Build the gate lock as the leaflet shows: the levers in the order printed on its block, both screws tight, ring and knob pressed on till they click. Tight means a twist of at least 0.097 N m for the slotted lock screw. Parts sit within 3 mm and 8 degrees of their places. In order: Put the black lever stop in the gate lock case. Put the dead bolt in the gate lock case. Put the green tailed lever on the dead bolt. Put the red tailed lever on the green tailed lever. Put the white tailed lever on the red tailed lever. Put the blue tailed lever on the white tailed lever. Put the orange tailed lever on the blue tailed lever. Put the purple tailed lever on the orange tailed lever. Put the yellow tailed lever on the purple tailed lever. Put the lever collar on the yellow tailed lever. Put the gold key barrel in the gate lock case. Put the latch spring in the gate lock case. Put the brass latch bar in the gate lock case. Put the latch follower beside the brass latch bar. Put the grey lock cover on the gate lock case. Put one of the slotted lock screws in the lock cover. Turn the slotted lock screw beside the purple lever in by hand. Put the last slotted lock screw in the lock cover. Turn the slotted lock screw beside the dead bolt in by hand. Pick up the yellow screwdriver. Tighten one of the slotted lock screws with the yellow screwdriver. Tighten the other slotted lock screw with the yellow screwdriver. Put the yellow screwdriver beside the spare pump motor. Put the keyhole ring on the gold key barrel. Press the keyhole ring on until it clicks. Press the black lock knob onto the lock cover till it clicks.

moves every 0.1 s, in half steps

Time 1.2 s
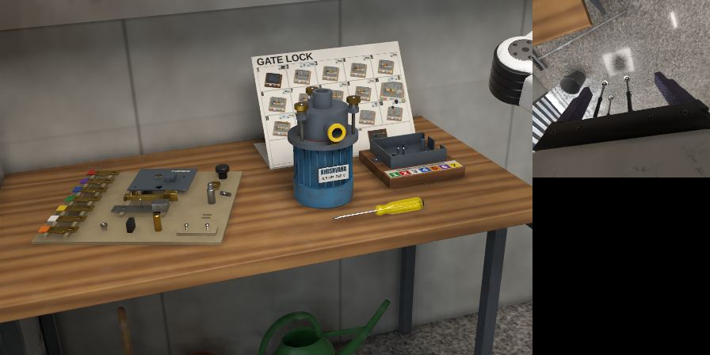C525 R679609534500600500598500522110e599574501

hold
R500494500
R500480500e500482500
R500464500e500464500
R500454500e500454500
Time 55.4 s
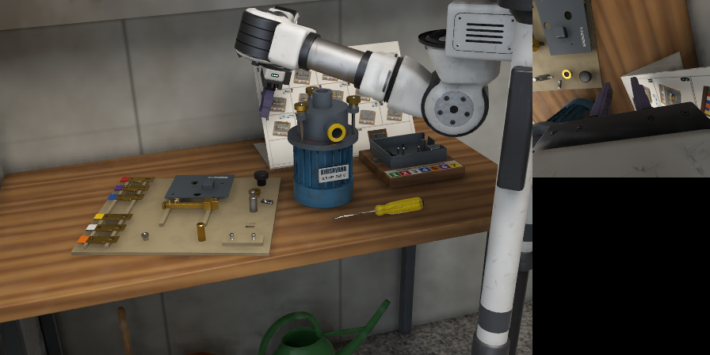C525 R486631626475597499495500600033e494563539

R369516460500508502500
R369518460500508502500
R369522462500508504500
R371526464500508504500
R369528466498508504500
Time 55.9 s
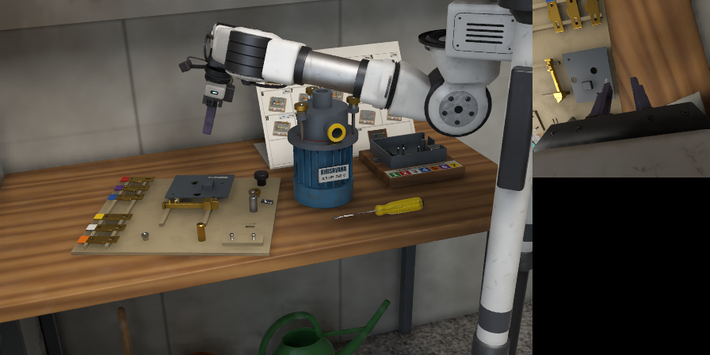C525 R451637615473596501502500600033e489569528

R368530471500508504500
R368528472500508504500
R372530472500506504500
R393540478500506504500
R420550483
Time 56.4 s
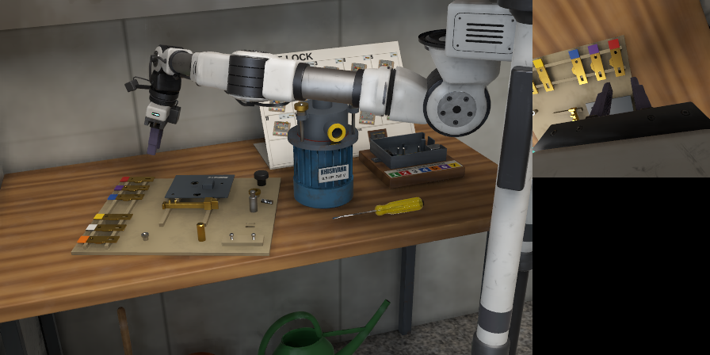C525 R419647608472596502509500600033e488580533

R457552493500502502500
R486546500500502502500
R500528504
hold
hold
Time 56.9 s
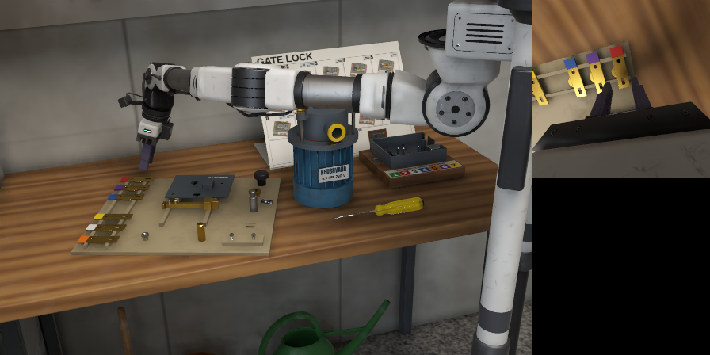C525 R416655607471596503510500600033e489586536

hold
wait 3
R500518502500498500500
R498536502
R498540502
R500530502
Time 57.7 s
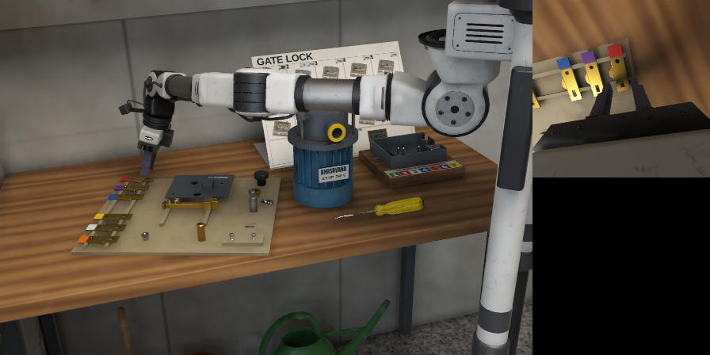C525 R416660607471596502509500600033e490589538

R502522502
R500518500
hold
hold
R500500500500500500466
hold
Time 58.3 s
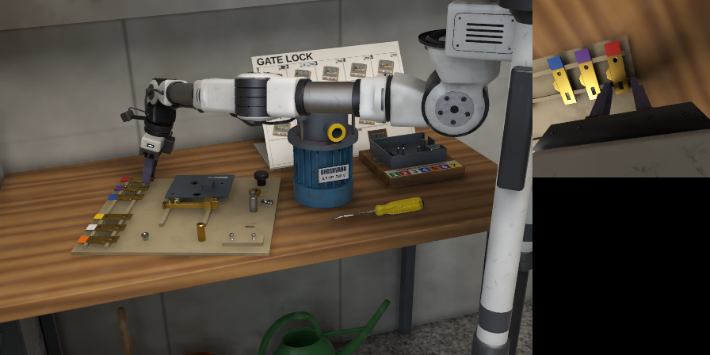C525 R416664607471596502509500600033e490591538

hold
hold
hold
hold
hold
hold
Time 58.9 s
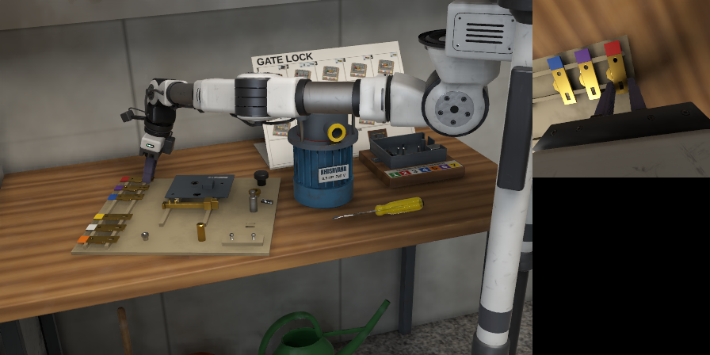C525 R416664608471596502509500600023e490591538

R500482500
R500462500
R500436500
R508418501
R539414508500498500500
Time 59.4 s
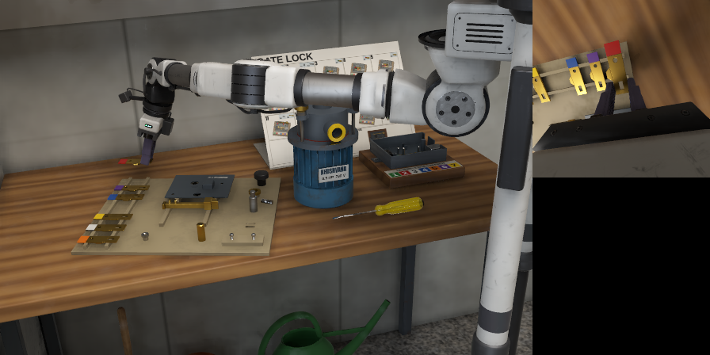C525 R417650608471596502508500600023e489585536

R574422514500494500500
R605442522500494500500
R622460527500494498500
R626470532500492498500
R627470534500492498500
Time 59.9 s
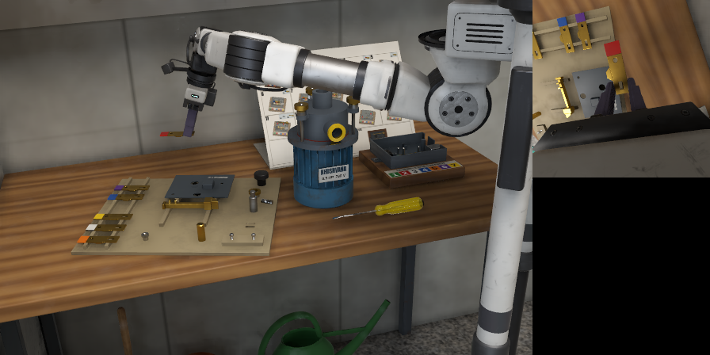C525 R446636615470595501502500600023e488570528

R627472536500492498500
R629476538500492498500
R629480540500492498500
R629484538498494498500
R629488538500494498500
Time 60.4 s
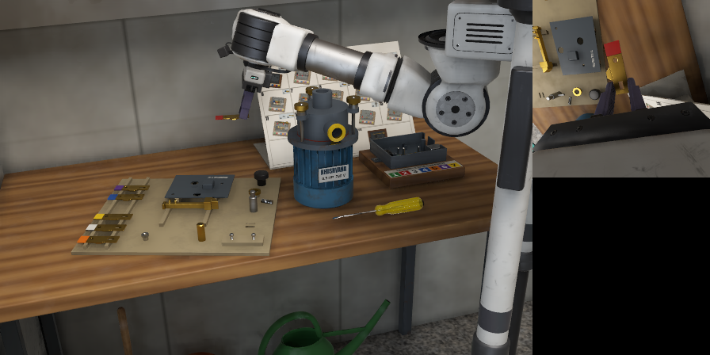C525 R480630625471596498496500600023e492563535

R631494536500492500500
R630498530500492500500
R631504524500492500500
R631510518500492498500
R632514511500494498500
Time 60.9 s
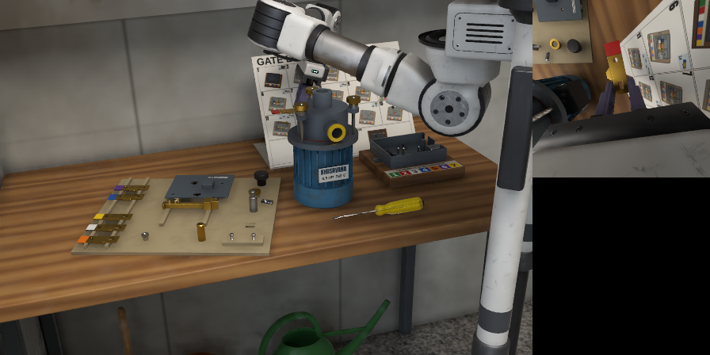C525 R515631632471596496488500599023e500560549

R631518503500494498500
R632522495500492500500
R631526487500492500500
R629526480500494500500
R628526472500494498500e540516550
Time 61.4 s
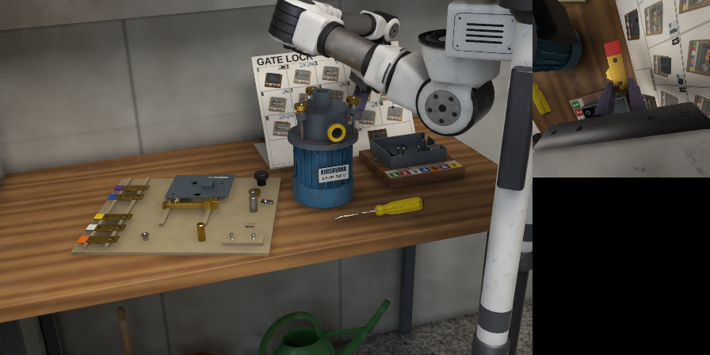C525 R550637629470595495482500598023e510562563

R627526466500492498500e542520550
R625526462498492498500
R620524460498494500500
R606522462500494500500
R589524466
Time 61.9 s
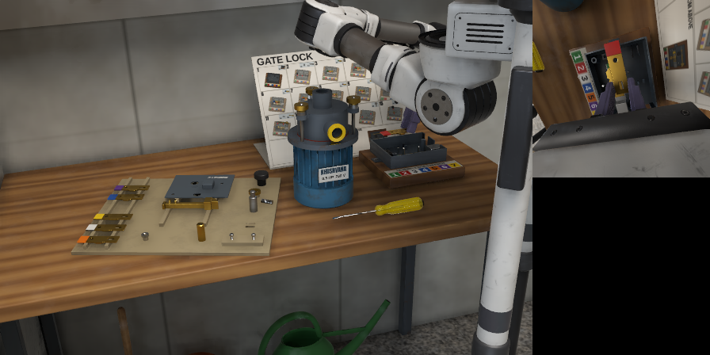C525 R582644619471595493476500597023e523566577

R552532478500498498500
R521536492
R504524500
hold
hold
R498500500
